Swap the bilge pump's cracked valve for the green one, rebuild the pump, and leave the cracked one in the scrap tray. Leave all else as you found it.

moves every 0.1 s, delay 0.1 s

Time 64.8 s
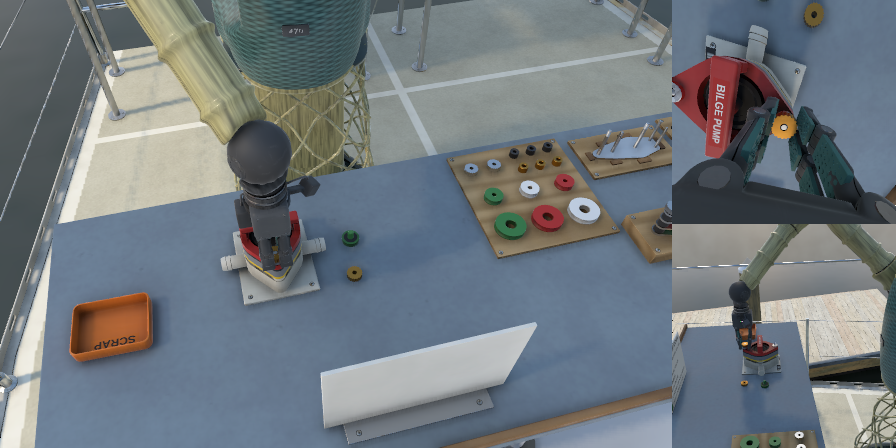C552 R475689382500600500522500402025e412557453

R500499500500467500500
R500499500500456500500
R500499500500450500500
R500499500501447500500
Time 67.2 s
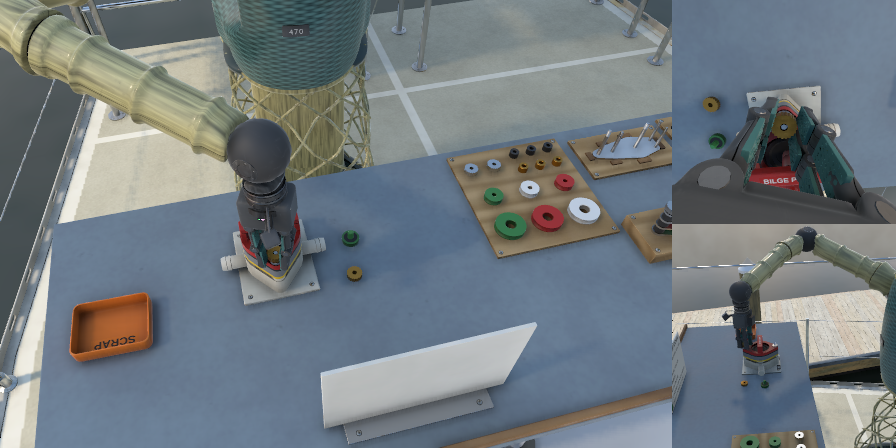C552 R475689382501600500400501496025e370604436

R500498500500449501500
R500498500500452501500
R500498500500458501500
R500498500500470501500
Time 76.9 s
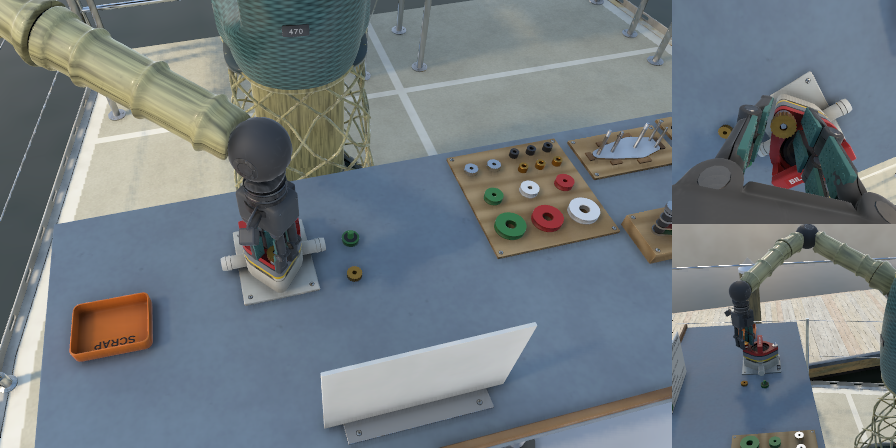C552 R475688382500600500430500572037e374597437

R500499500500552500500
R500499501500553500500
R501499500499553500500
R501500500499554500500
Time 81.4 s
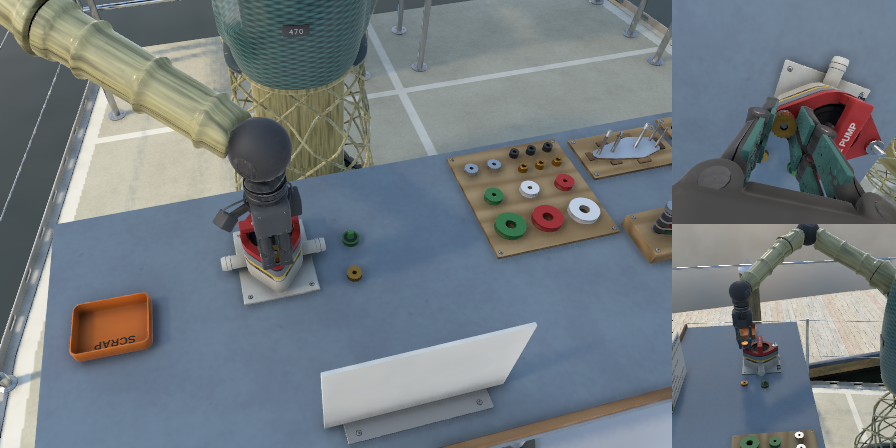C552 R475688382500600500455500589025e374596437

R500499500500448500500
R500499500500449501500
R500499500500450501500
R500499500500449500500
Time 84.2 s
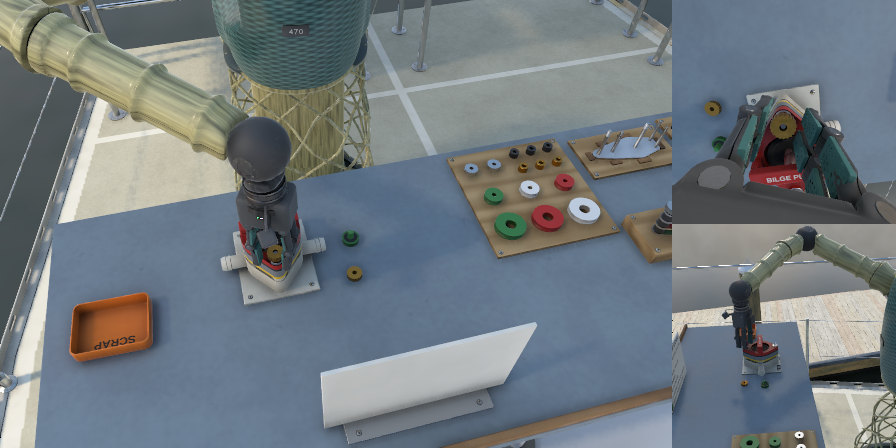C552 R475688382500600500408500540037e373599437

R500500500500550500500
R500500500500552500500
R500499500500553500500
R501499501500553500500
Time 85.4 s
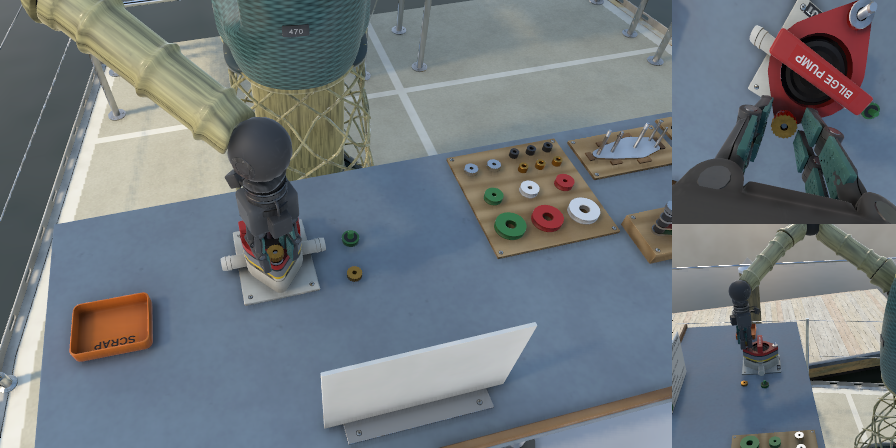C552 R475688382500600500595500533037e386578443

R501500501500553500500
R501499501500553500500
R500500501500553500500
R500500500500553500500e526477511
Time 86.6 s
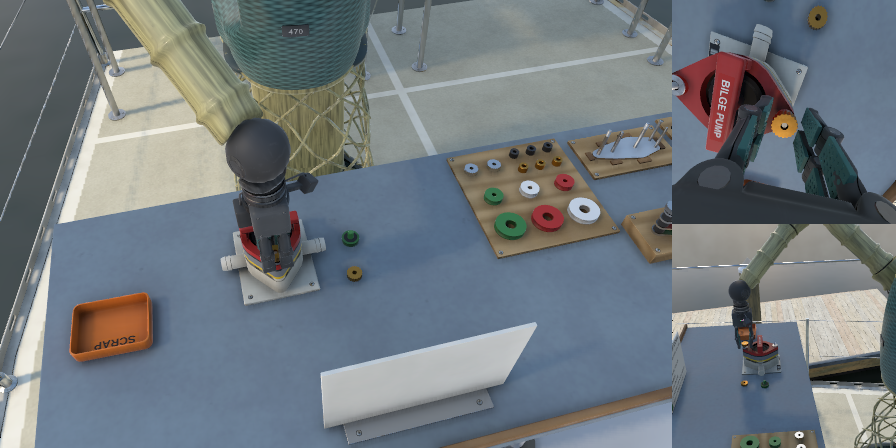C552 R475688382500600500527500404037e405560451

hold
hold
hold
hold
R501500501500485500500
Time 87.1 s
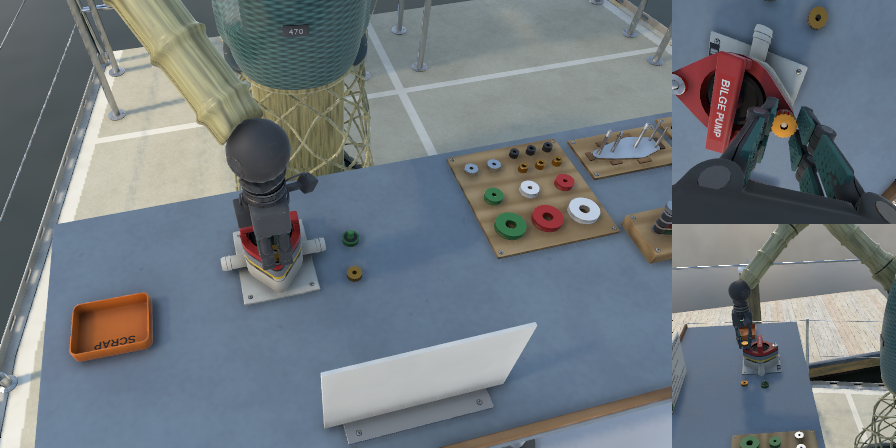C552 R475688382500600500527500404025e405560451

R501500501500468500500
R500499501500456500500
R500499501500450500500
R500499501500448500500e476521490
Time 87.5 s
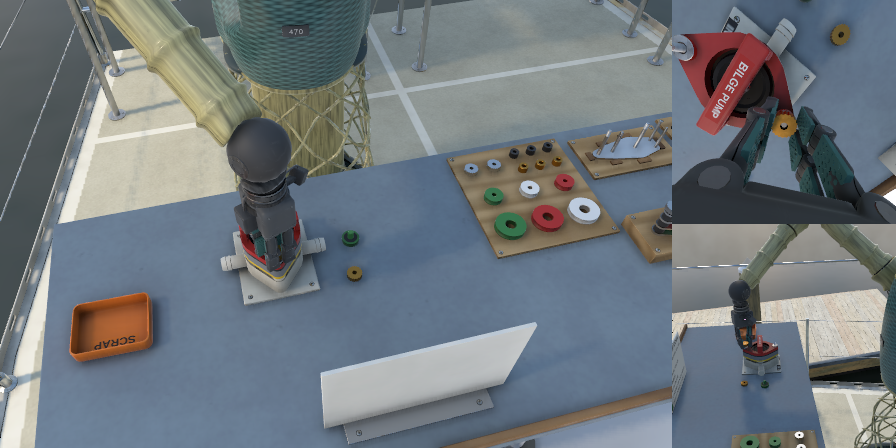C552 R475688382500600500571500429025e396567447

R500499501501447500500
R500499501501447500500
R500498501501447500500
R500498501501447500500
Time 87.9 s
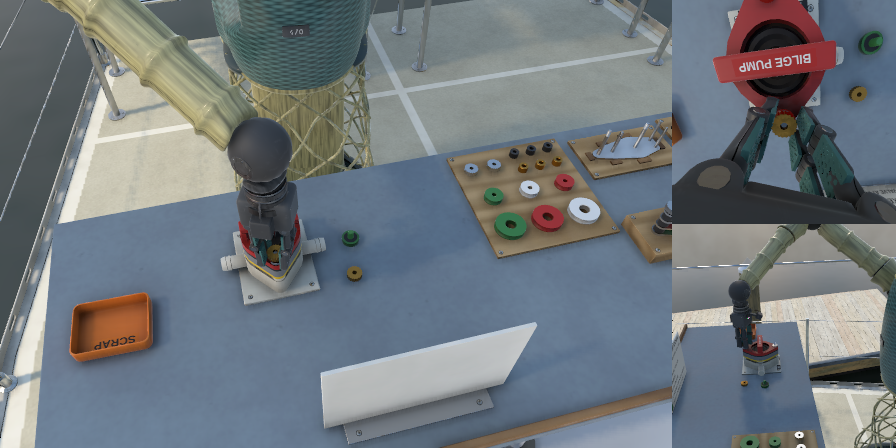C552 R475688382500600500600500502025e386577443

R500498501500447500500
R500498501500447500500e486517494
R500497501501448500500
R499497500500447500500
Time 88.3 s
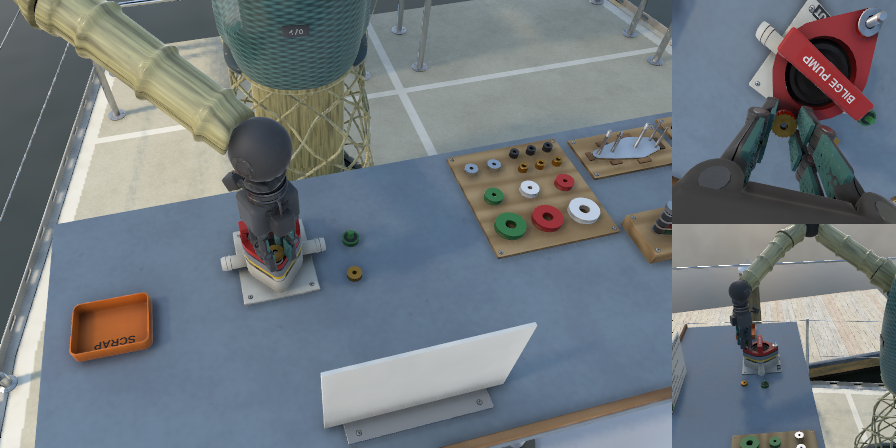C552 R475688382500600500568500574025e380585440

R499497500500447500500
R499497500500447500500
R499497500500447500500
R499497500500448501500
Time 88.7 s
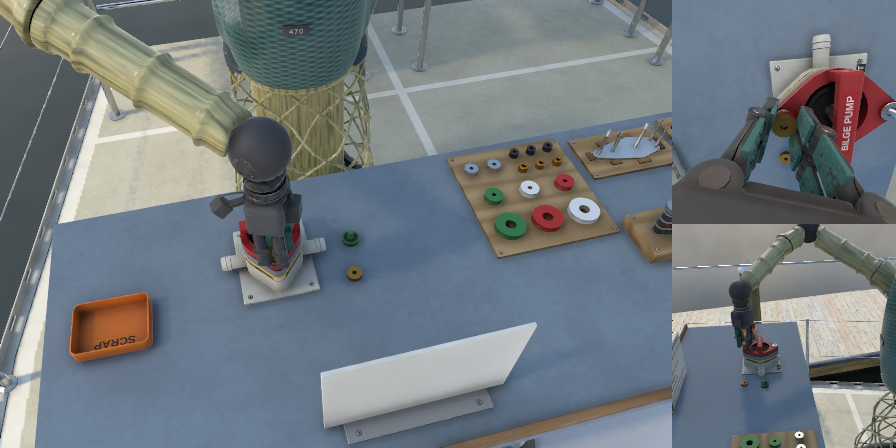C552 R475688382500600500493500600025e375593438

R499496500500447501500
R499496500500447500500
R499496499500448500500
R500496499500448501500
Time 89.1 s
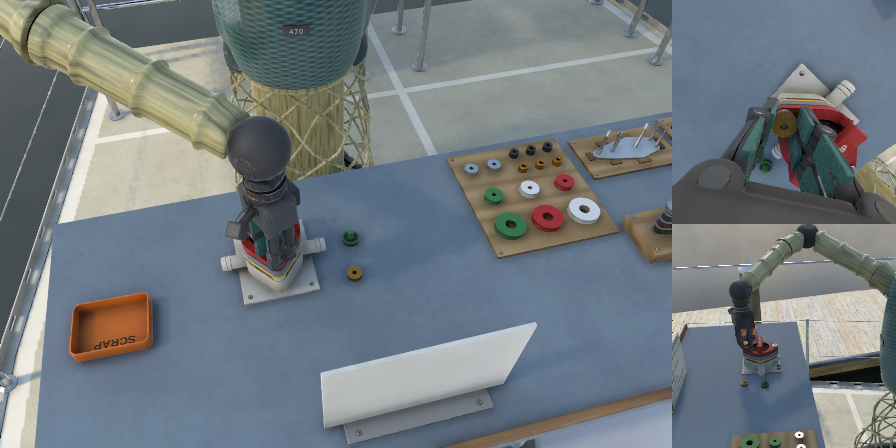C552 R475688382500600500423500564025e372600437

R500496499500449501500
R500495499500450500500
R500495499500450500500
R500495500499450500500
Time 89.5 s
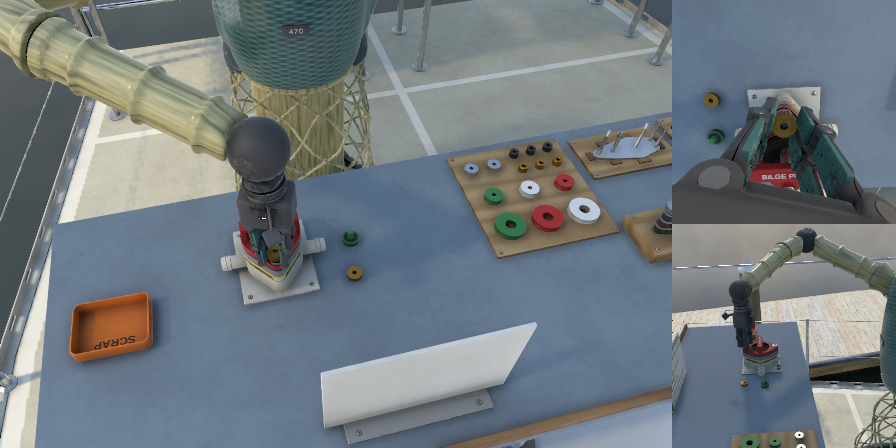C552 R475687382501600500400501493025e370605436

R500500500499450500500
R500501500500454501500
R500500500500460501500
R500499500500474500500
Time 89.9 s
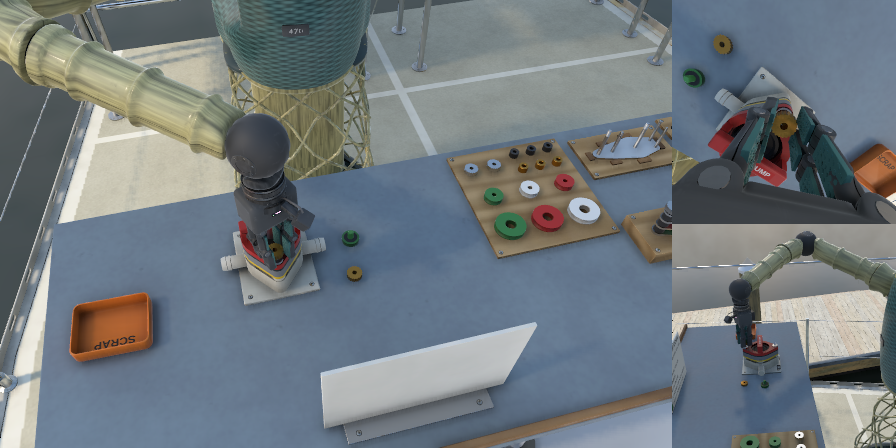C552 R475687382500600500430500429025e369609435

R501499500500489500500
hold
hold
R500498500
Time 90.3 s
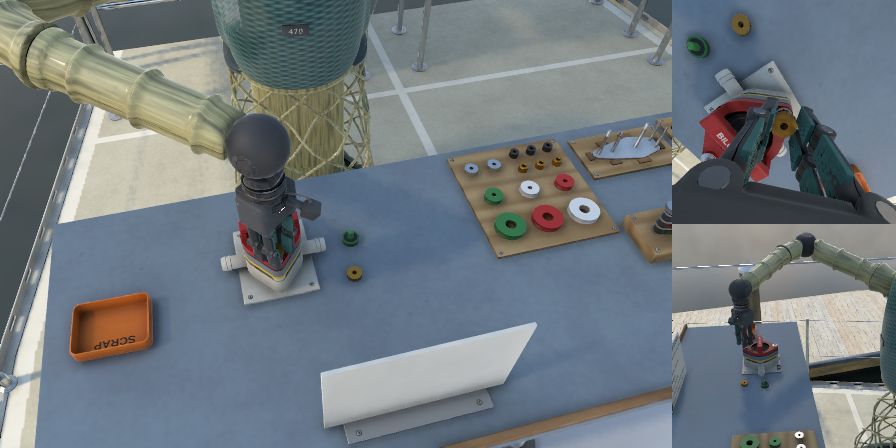C552 R475686382500600500443500418025e369609435

R500496500
R500490500
R503484500500501500500
R512484497500506500500
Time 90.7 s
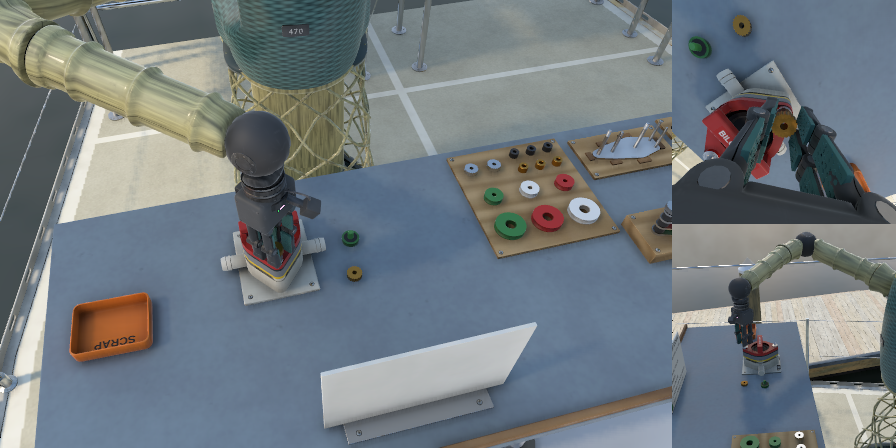C552 R475684382500600500443500418025e369607435

R524488494500512500500
R537498490500517500500
R544508488500521500500
R547517487500524500500
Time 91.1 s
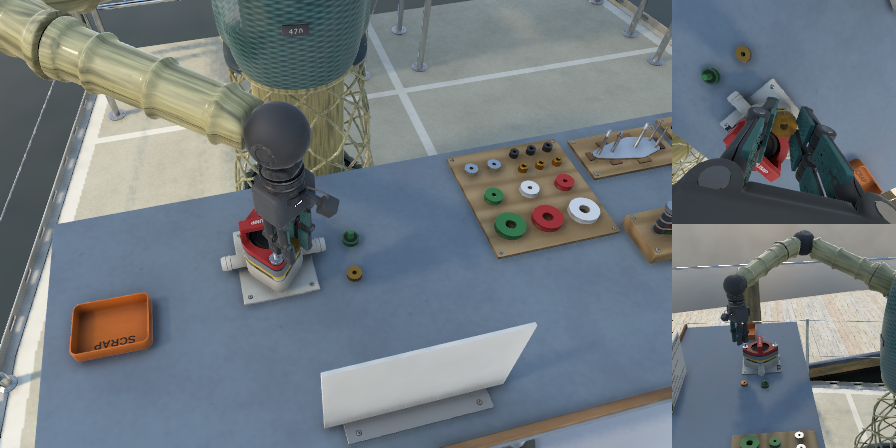C552 R487681378500600500427500432025e383605430

R547524487499524500500
R545531488499523500500
R541535489499520499500
R533540491499516499500
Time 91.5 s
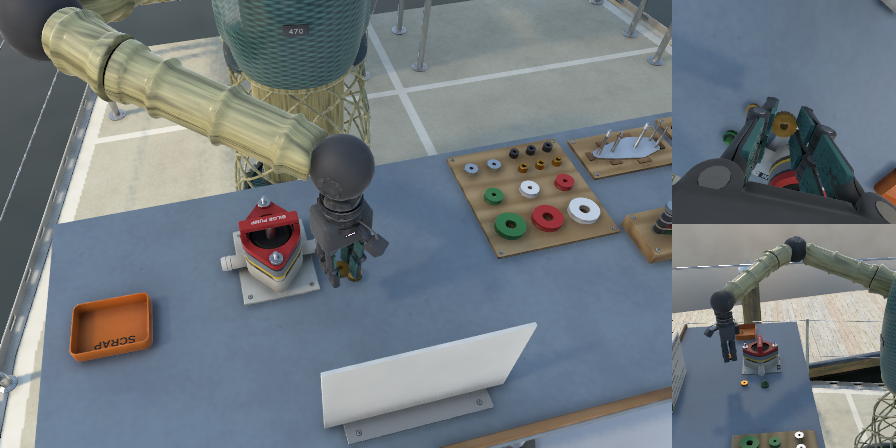C552 R507692372499600501408500461025e404611424

R524542493499512500500
R514537496499508499500
R507529499499504499500
R501520499
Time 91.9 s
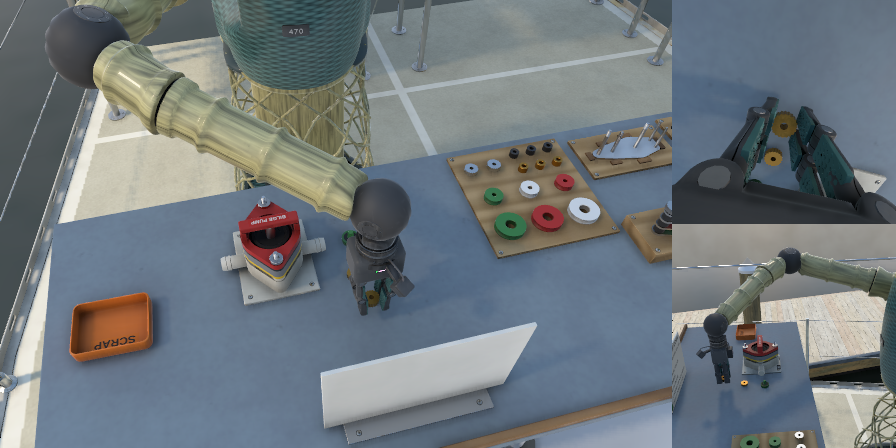C552 R516709370500600500403500476025e413619421

R500514500500500500500
R500508500
R500504500
hold
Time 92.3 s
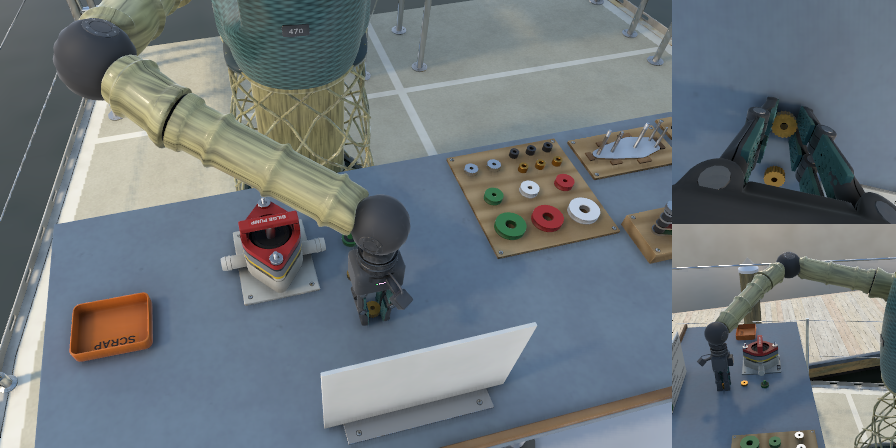C552 R517714369500600500403500477025e413622421

R500500501
hold
hold
R500500500500500500511
hold
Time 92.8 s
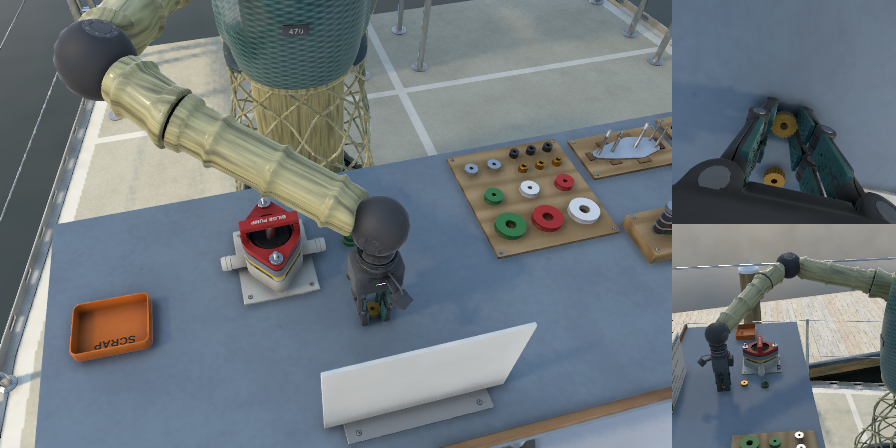C552 R517714370500600500403500477025e413622421

hold
hold
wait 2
R500498500
R500494500
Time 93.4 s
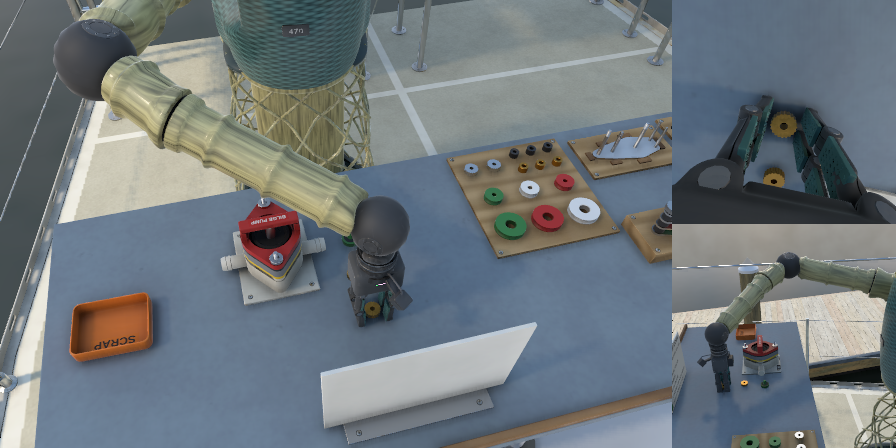C552 R516714370500600500403500477037e413621421

R500486501
R499477502
R495466505
R489458511
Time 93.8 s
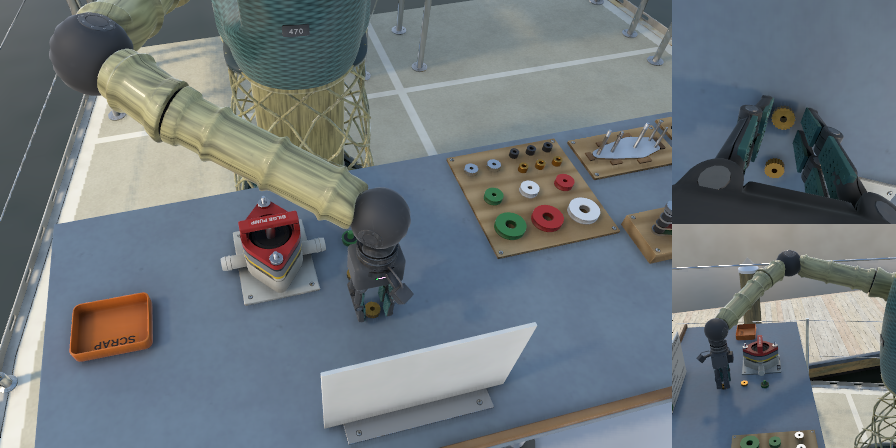C552 R516707370500600500403500477037e411616422

R479456518
R471459525
R465464530
R461469533
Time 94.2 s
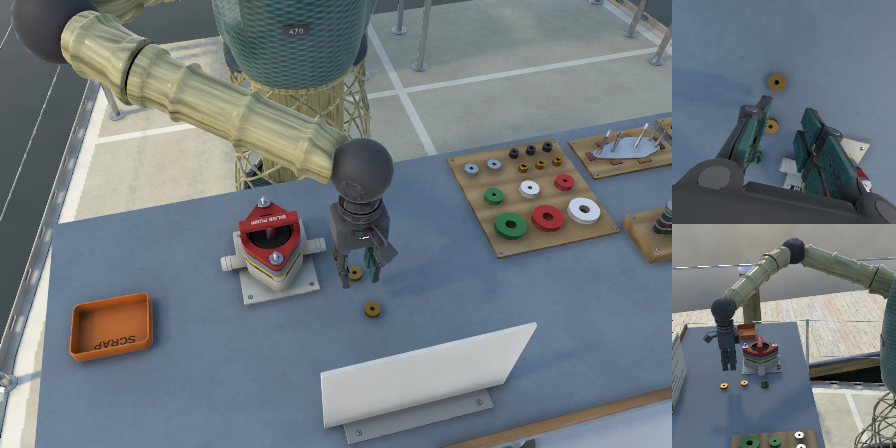C552 R506688379500600499403500477037e395604428

R459474536
R457479537
R456484538
R456489538
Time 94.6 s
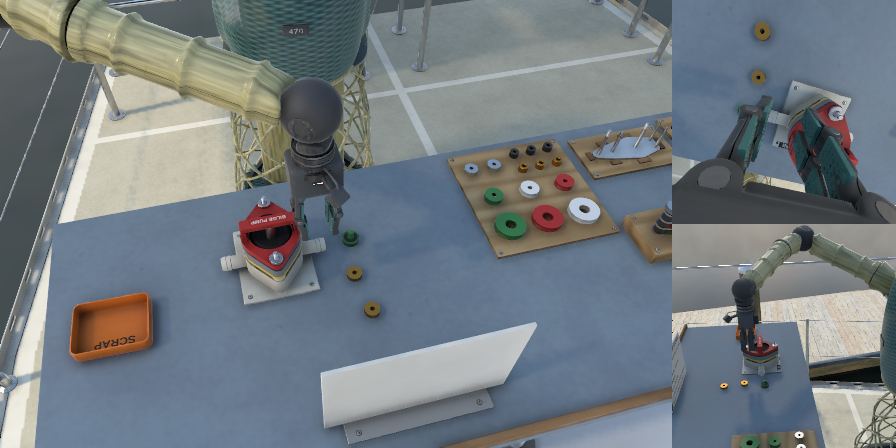C552 R488677395501600499403500477037e374597437

R458495536
R462500533
R472507525
R483511516
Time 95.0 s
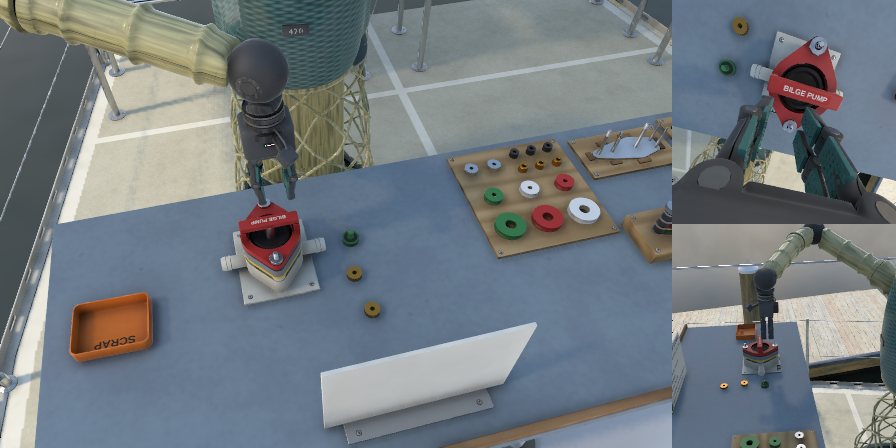C552 R471676410501600499403500477037e356596446

R492510508
R497506502
hold
hold
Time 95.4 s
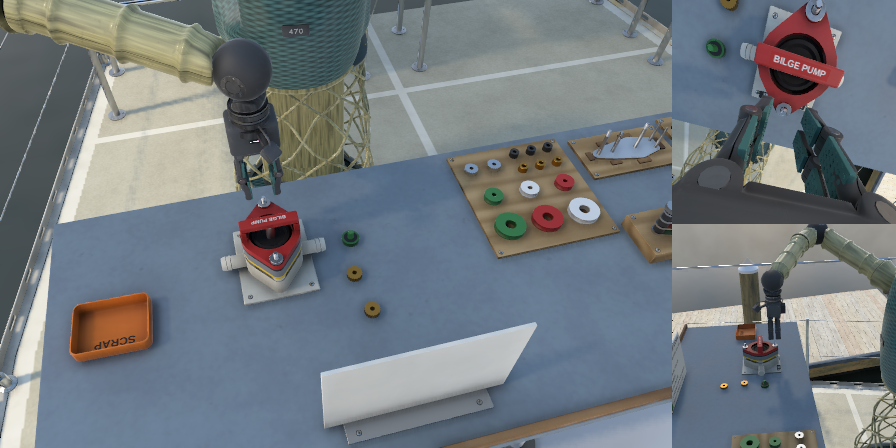C552 R467679413500600500403500477037e354598447

hold
R501502501
R501504501
R501510500
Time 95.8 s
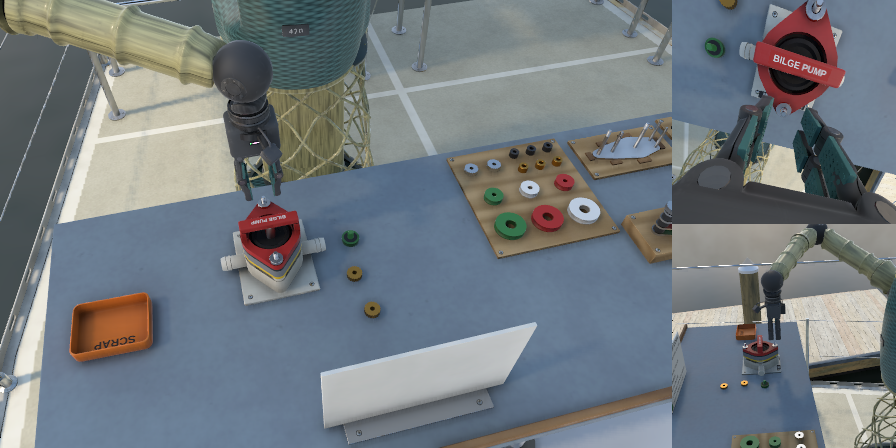C552 R468680413500600500403500477037e355598447

R501515500
R501517500
R500517500
R500515500
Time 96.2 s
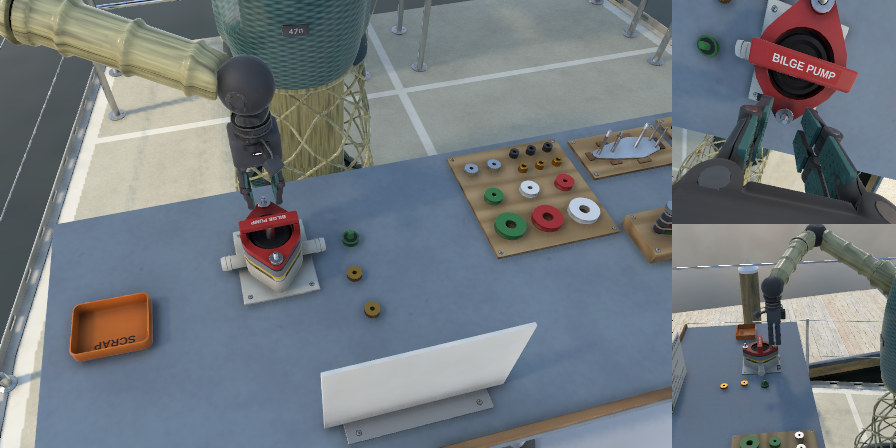C552 R468687413500600500403500477037e355601445

R500511500
R500506501
R501503501
R501502500
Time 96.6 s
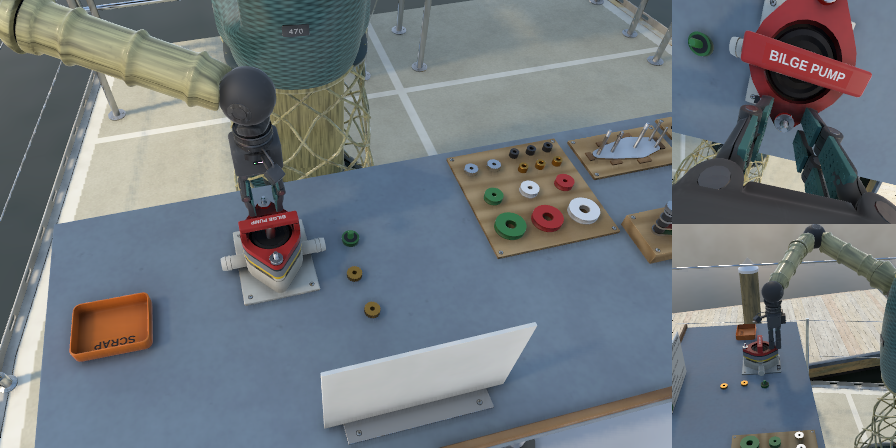C552 R468691413500600500403500477037e356602444

hold
R500500500500501500490
R500500500500501500463
hold
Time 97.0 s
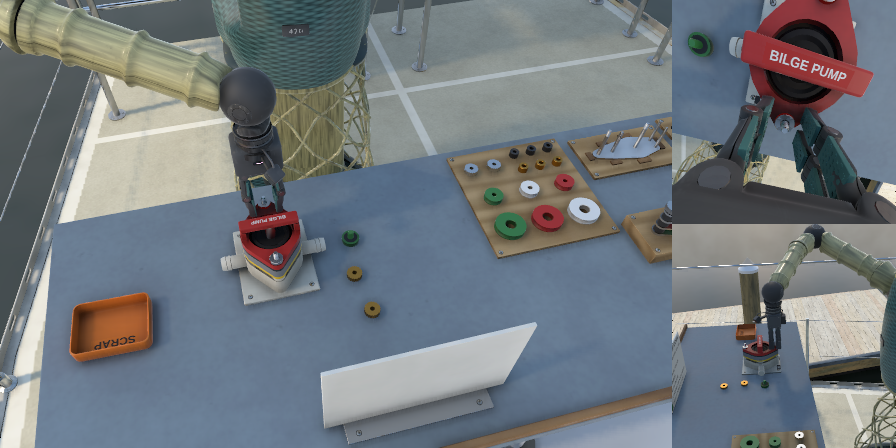C552 R468691413500600500403500477020e355602444

hold
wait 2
R501499500
R501496500
R500489500
